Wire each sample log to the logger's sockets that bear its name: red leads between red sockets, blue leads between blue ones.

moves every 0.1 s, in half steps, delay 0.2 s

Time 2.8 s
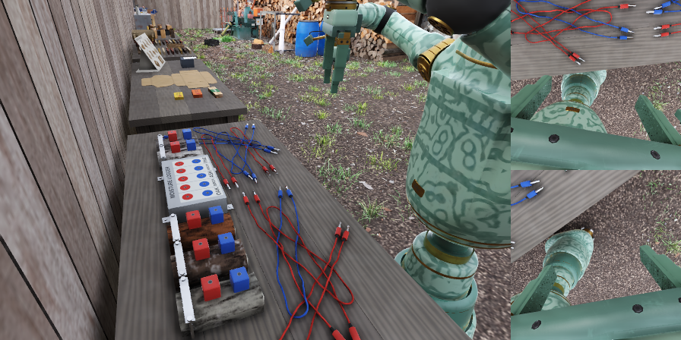C531 R562569496501600500501500600110e613520546 L543541425500600500502500600110e565501358

hold
L502500499 B501498501
B502493503
B505486505
R502500504 B508480507
B510473510
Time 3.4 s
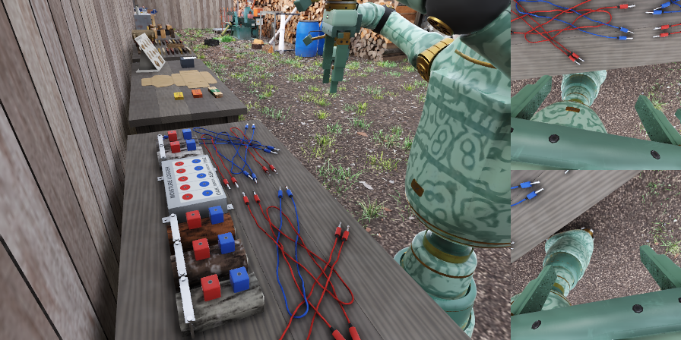C531 R560569498501600500500500600110e611520549 L543541427500600501501499600110e565501360

B512466513
B515460516
B517455517
B519449519
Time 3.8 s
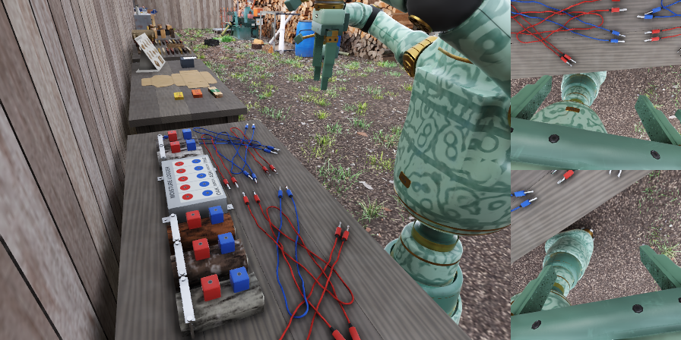C531 R552569509501600500497500600110e602521561 L537541437500600501497499600110e562501371

B521446521
B522442523
B523438524
B524436524
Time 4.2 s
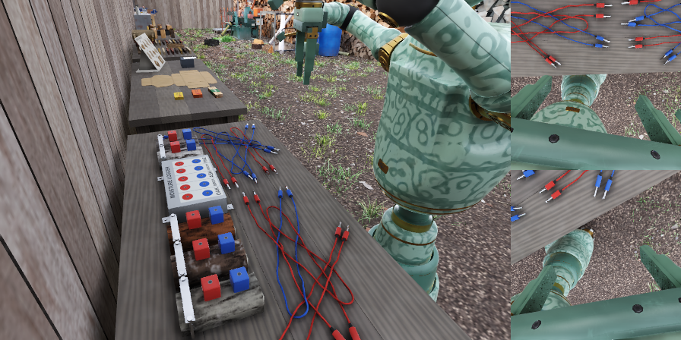C531 R538569526501600500491500600110e584521581 L527541453500600501491499600110e556501389

B525435524
B526433525
B526432526
B526433526
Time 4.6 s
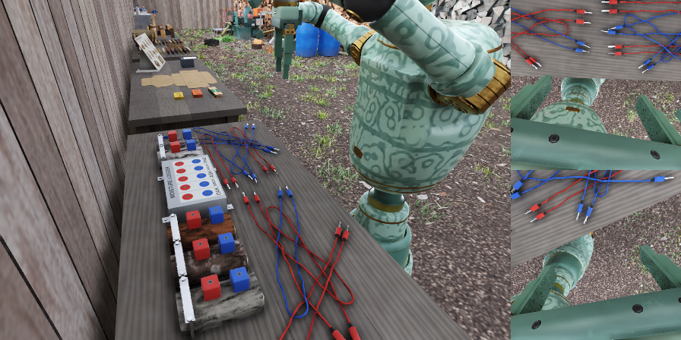C531 R520569545501600500483500599110e562521604 L514541472500600501484499599110e548501410

L500498500 B525435525
B524437524
B523439523
B522443522
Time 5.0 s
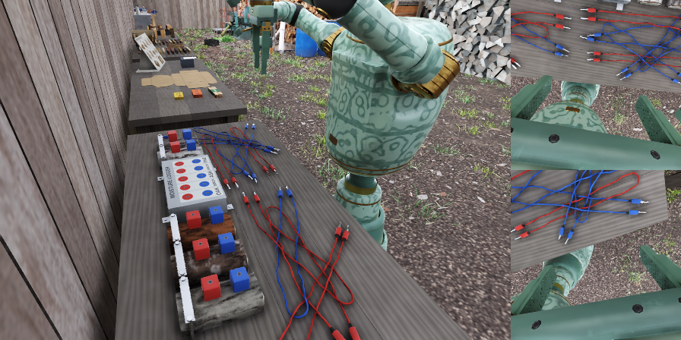C531 R499569564501600500476500597110e537521625 L499541490500600500477500597110e538501431

B520448520
B518451519
B516456517
B514462514
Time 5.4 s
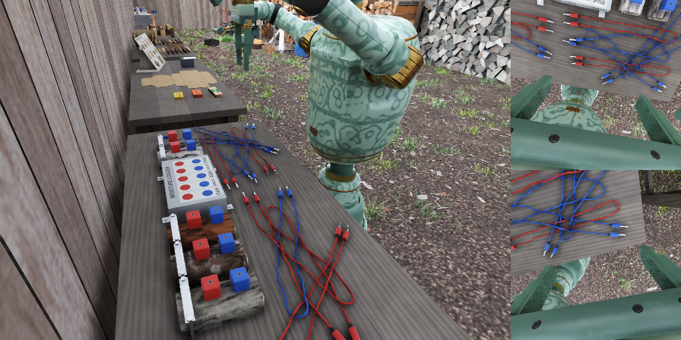C531 R482569577501600500470500595110e516521641 L486541504500600500471500596110e528501447

B512469512
B510475510
B507482507
R503498497 B504488504
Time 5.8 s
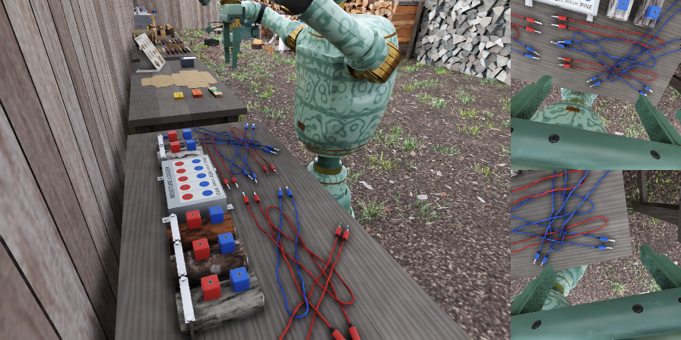C531 R471569585501600500467500594110e502521650 L478541512500600500467500595110e522501456

hold
hold
hold
hold
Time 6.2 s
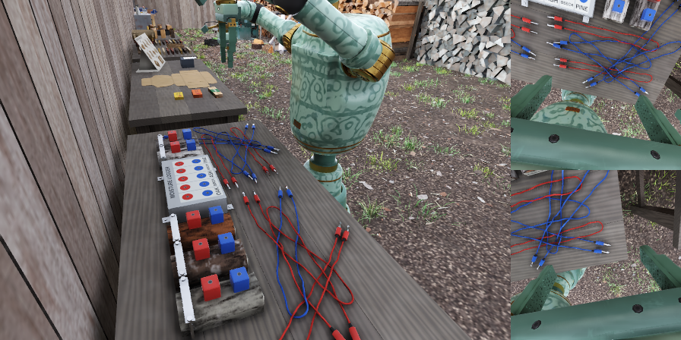C531 R469569587501600500466500594110e500520652 L476541514500600500467500594110e521501459

hold
hold
hold
hold
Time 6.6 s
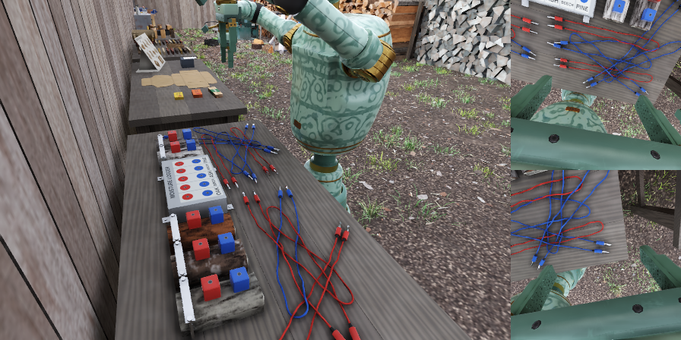C531 R469569587501600500466500594110e500521652 L476541514500600500467500594110e521501458

L507506495502490495460e483532490
L510516487505478491460e473556477
L518534469508464488460e490548450
L533548454508456484460e505546429
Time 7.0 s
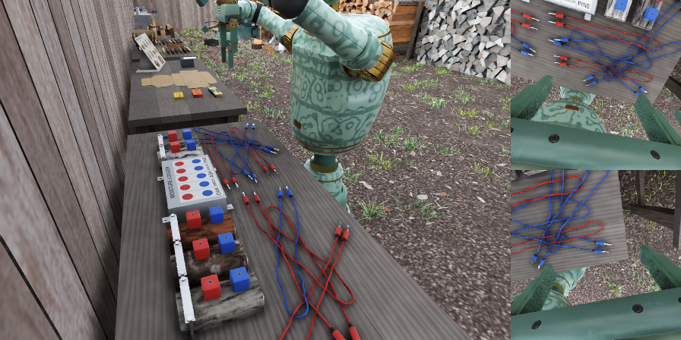C531 R469569587501600500466500594110e500521652 L477542513503600502460499592077e518507456

L548560443510456483462e518544413
L550568438509462485500e530546405
L549572436510466487500e537550407
L549574436511468489500e544558408
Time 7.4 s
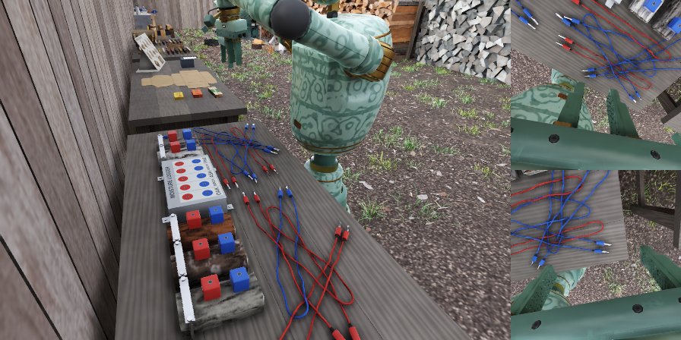C531 R469569586501600500466500594110e500521652 L485554502512599511434499575030e521516439

L549574436510472492500e551558414
L551572436508474492500e559558422
L549572436508474492500
L549572436510474492500
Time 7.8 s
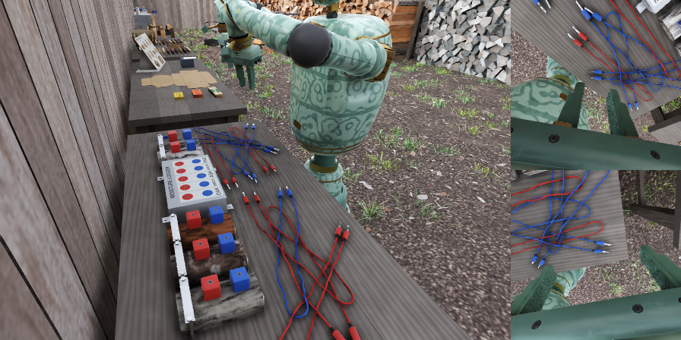C531 R469569586501600500466500594110e500521652 L496570488514597521419499559030e532528420

L548576439510476494500
L548576439508476494500
L548574439508476494500
L548572439509476496500
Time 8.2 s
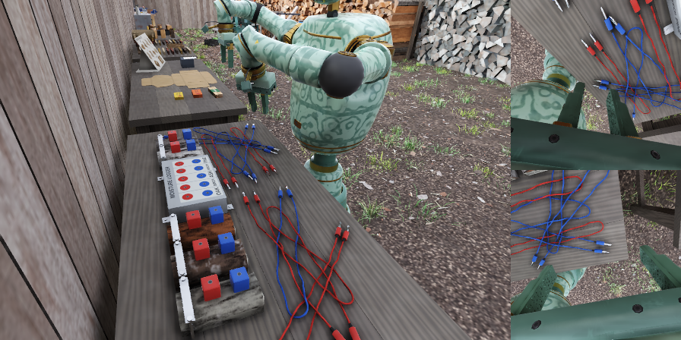C531 R469569586501600500466500594110e500520652 L505586475514594531410499543030e549541407

L547574440509474496500
L547576440509474496500
L547578440511474495500e602532484
L545578442512474497500e600528491
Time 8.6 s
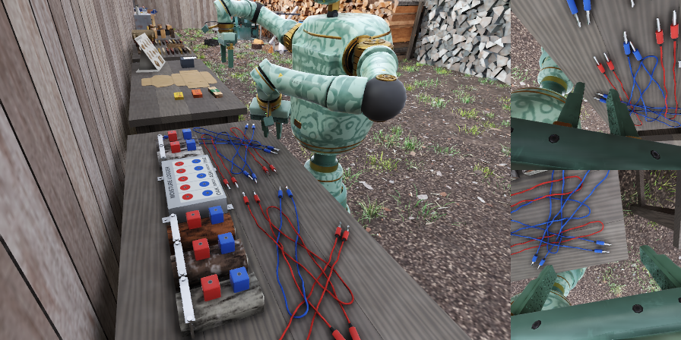C531 R469569586501600500466500594110e500520652 L515602462510591540403499525030e570549400

L544578445512470497500e590512498
L543578446513468499500
L541582448515464500500
L537582454515464500500
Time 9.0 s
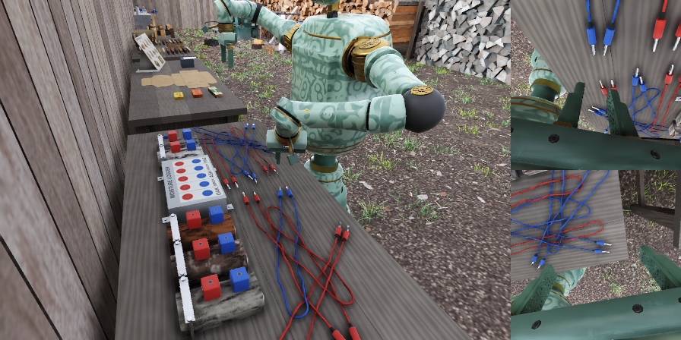C531 R469569586501600500466500594110e500520652 L524619450502587550400500504030e589552399

L528568467513468501500
L517550478510476502500
L507526491504486500500
L503510497
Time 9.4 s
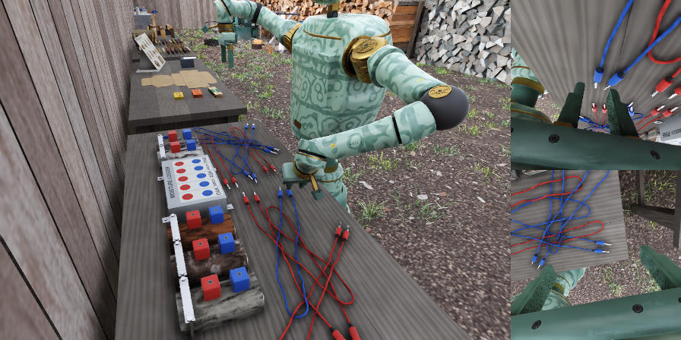C531 R469569586501600500466500594110e500520652 L530633443489581558402500481030e598552400

L500500500
hold
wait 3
L501498502
hold
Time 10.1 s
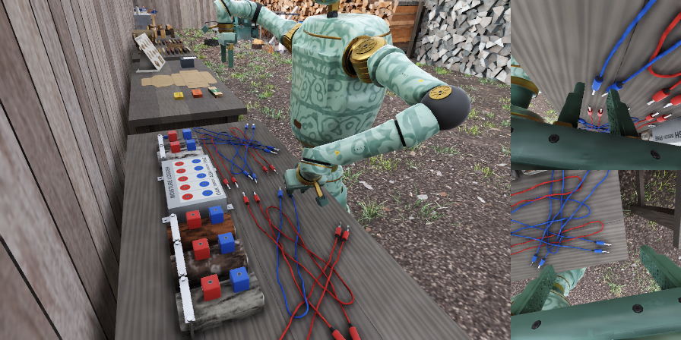C531 R469569586501600500466500594110e500520652 L530634442488581558402500479030e598552400

L500498500
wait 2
L494510522500500500494
L487522542500502500490
L486530545
L490532534
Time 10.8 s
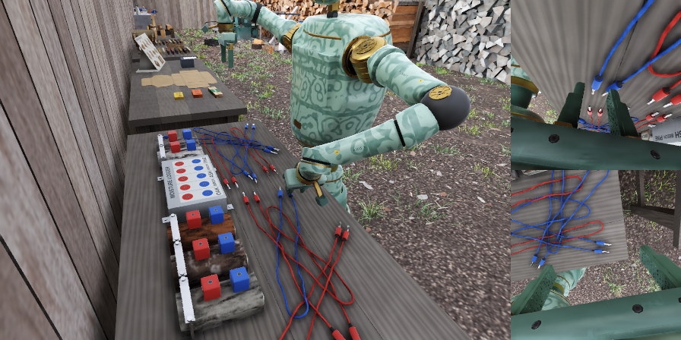C531 R469569586501600500466500594110e500520652 L529636445488581558402500479020e595554400

L496530521
L498524512
L500514504
hold
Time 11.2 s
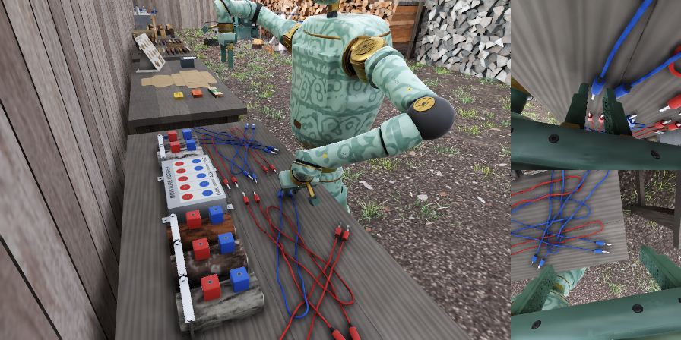C531 R469569586501600500466500594110e500520652 L527642452488581558402501480020e591559401

hold
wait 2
L500498500500500500480
hold
hold
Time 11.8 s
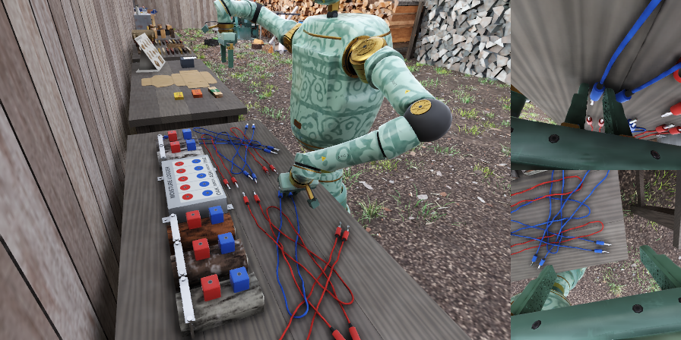C531 R469569586501600500466500594110e500520652 L527644452488581558402500480020e591559401

hold
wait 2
R499502498501488497460 L499484498498500501500
R495504498504474494460e482506488 L498464494496502502500
R487508495508458492460 L491436484488504498500
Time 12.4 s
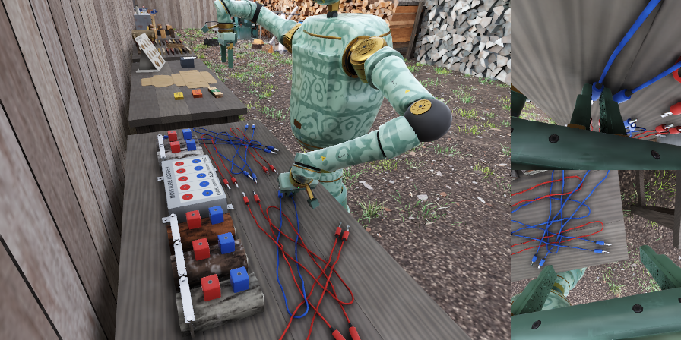C531 R469569586501600500465500594105e499520651 L527643452488581558402500480012e591559401

R481514491510446492460 L483416475477510497500
R472522485511442491500 L472412458465514493500
R462530481512440493500 L462416444456516492500
R453536476513440495500 L452424431450518495500
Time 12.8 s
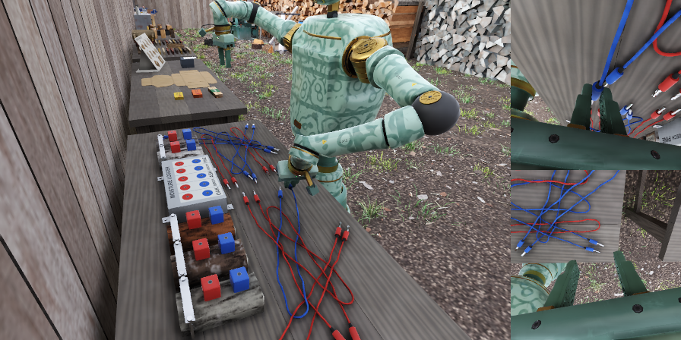C531 R466571585506600507437498577030e492520645 L525629448492587548401499484012e592553400

R448540474513440495500 L448432422449520497500
R443546472514440497500 L444440413449520497500
R438552469515440500500 L441446410450518499500e442484500
R432556465514442503500 L437456405451518501500e441480503
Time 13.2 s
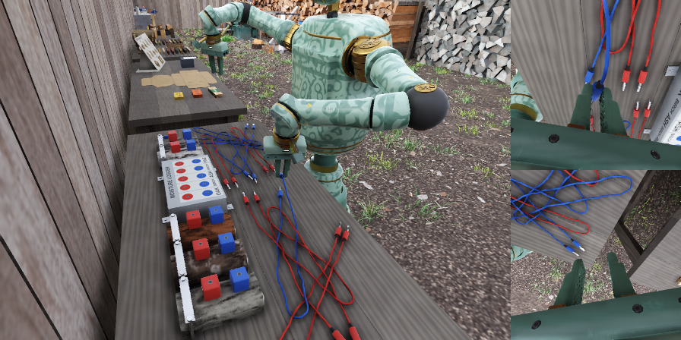C531 R455579580506598519410497542030e482521633 L515614433499599516400499498012e582551399

R429558464514442503500 L438462402450518504500e452488505
R427560465515440505500 L437468399448520506500
R425562466514440507500 L436474397447520507500
R427564465512440508500 L439484400446520509500
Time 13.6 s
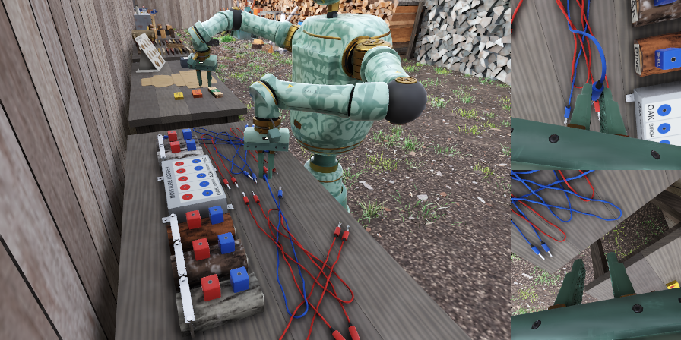C531 R441591572495595530400495500030e472529620 L502605413497598480401499511012e571548400

R427564465513440510500 L441490405444522510500
R430562466511440511500 L447500414445522514500
R432562467510440513500 L454508424446522516500
R436562470508440514500 L463520437450520516500
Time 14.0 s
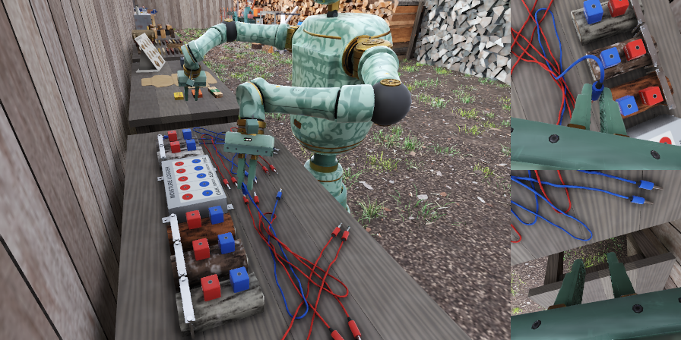C531 R426605565477592532410493457030e468541611 L490601392486583446403500525012e566551401

R438560471508440514500 L472532453458518513500
R444556475506440515500 L483536470473512509500
R452554479504438516500 L491534484487508505500
R461552484502438516500 L498522494
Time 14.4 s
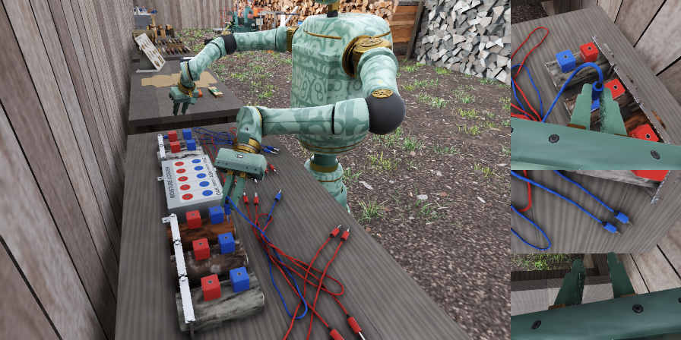C531 R413619558458588523437490423030e468553608 L482606380471560426407500537012e566557402

R469548487501440517500
R476540490499450513500
R485530495498464510500
R493516499498482505500
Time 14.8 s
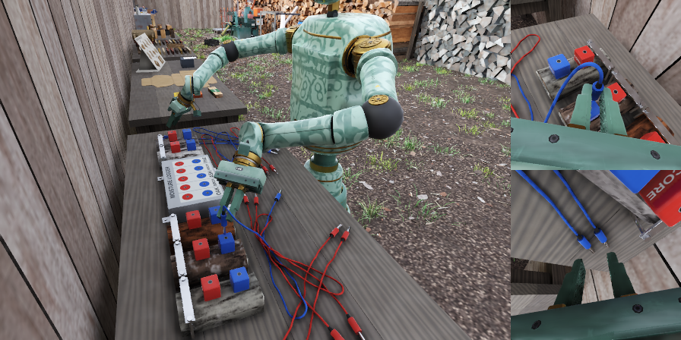C531 R405630554443582503477488403030e470559612 L481610378468557424408500539012e566558402

R498504501499494503500
hold
hold
hold
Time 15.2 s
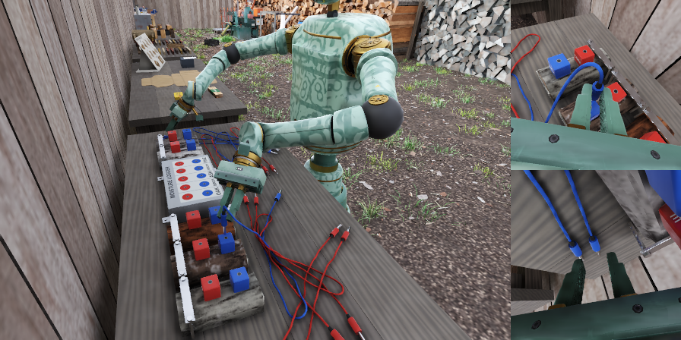C531 R404633553441580496489487402030e471561614 L482610378468557424408500539012e566558402

L502506504
L502512506
L503518503
L503518501
L500520500
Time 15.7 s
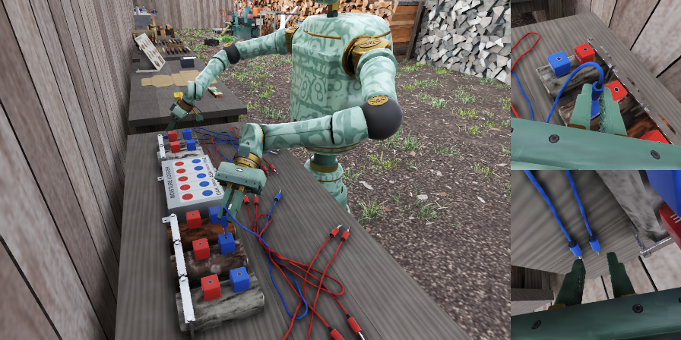C531 R404633554441580495489486402030e471561614 L482612379468557424408500539012e566559403

L500518500e492502501
Re497494499 L501512502
L501504502
hold
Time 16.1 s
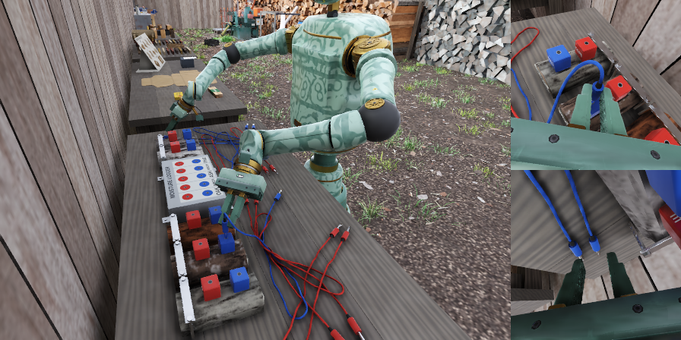C531 R404633554441580495489486402030e471560614 L482616379468557424408500539012e565560403

hold
hold
L500512500
L500522500
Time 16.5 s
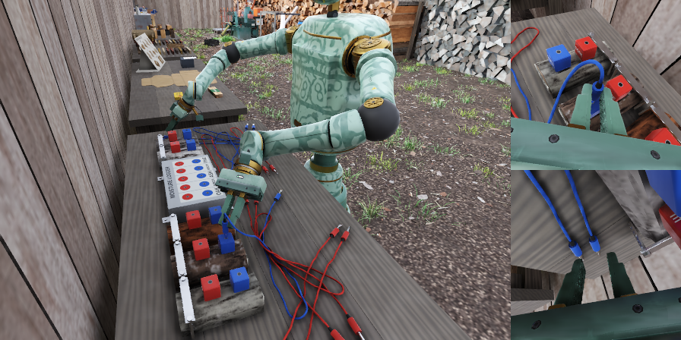C531 R404633554441580495489486402030e471560613 L482616379468557424408500539012e565560403

L501530502
L501534502
R499500498 L501540502
L500544500
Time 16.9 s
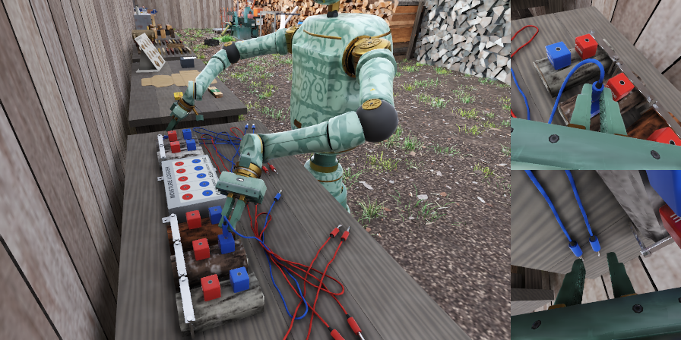C531 R404633554440580495489486402030e471560613 L482618379468555423408500539012e564562404

L501532502
hold
hold
hold
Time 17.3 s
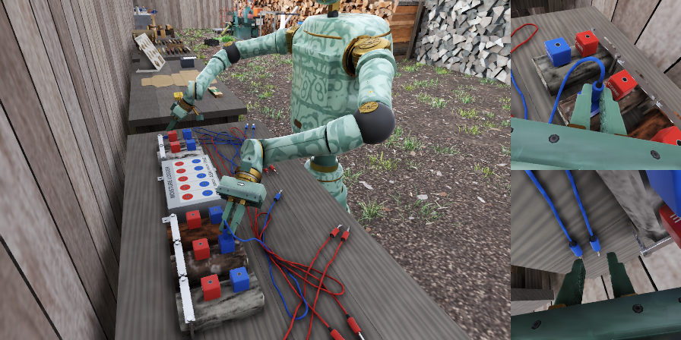C531 R404633554440580495489486402030e471560613 L482621379467554422408500538012e564563404

R482516494500498500496 L501516502
R466534492500498500494 L501506502
R465542493501498502500 L501502502
R472538496
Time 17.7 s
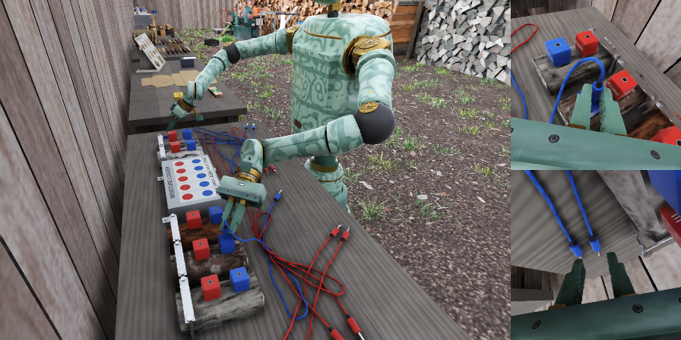C531 R402635553440580495490486402024e470562610 L482621379468555423408500538012e564563404

R485530500
R494526500
R498514501
hold
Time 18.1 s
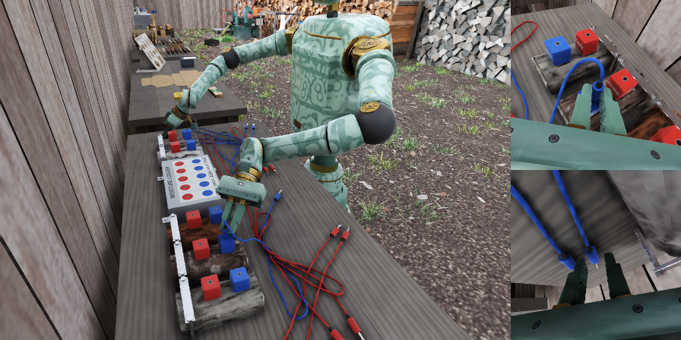C531 R397643552440580495490486401024e470566605 L482621379468557424408500539012e564562404

R500500500
R500500500500500500494 L501502502502500499516
hold
hold
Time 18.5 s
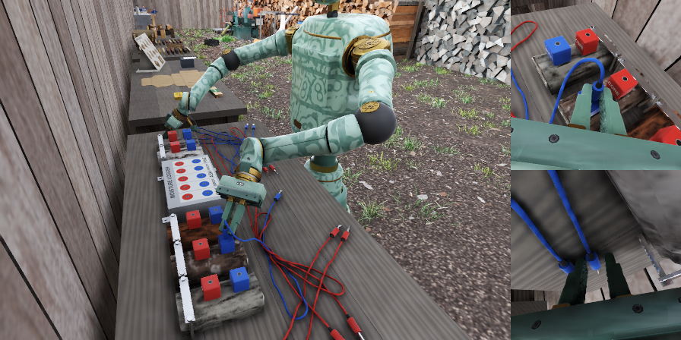C531 R396644552440580495490486401023e470567605 L482621379468557424408500539012e564562404

hold
R500498500500500500482
hold
hold
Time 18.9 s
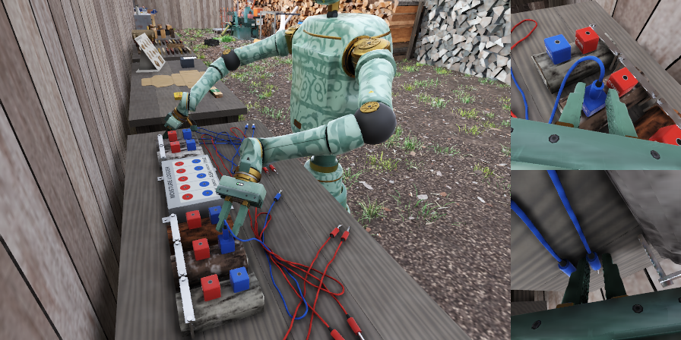C531 R396644552440580495490486401013e470566605 L482621379468557424408500539028e564562404

R503500501
hold
hold
hold
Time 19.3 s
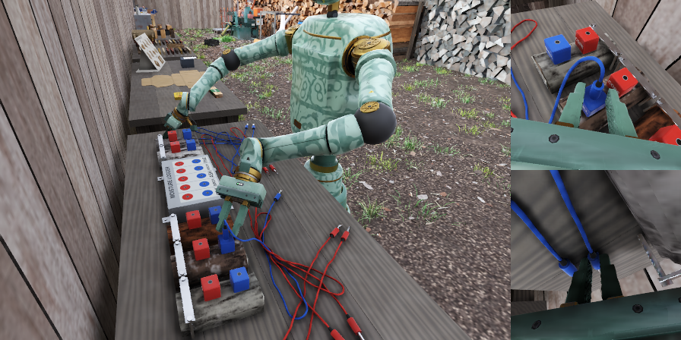C531 R396644552440580495490486401012e470566605 L482621379468557425408500539028e564562404

hold
hold
hold
hold
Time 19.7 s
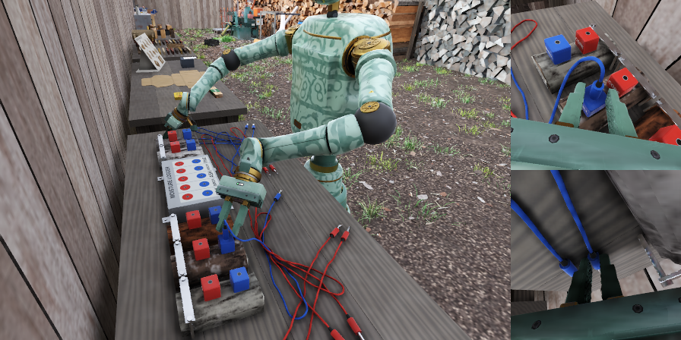C531 R396644552440580495490486401012e470566605 L482621379468557425408500539028e564562404

hold
hold
hold
hold
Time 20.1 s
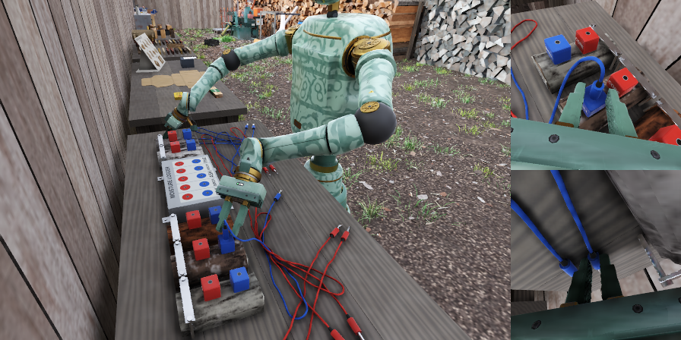C531 R396644552440580495490486401012e470566605 L482621379468557425408500539028e564562404

hold
hold
hold
hold
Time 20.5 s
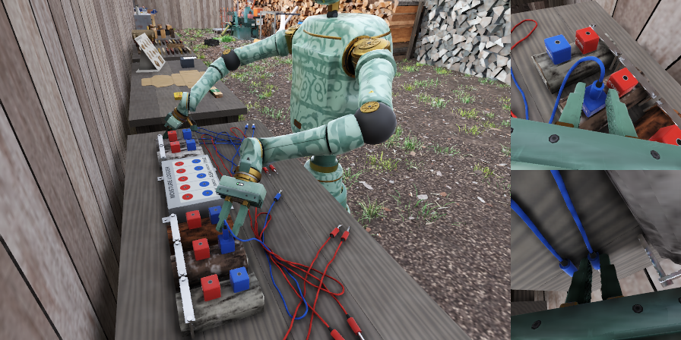C531 R396644552440580495490486401012e470566605 L482621379468557425408500539028e564562404

hold
hold
R500482500 L506488515
R502460499 L513476531502500499500
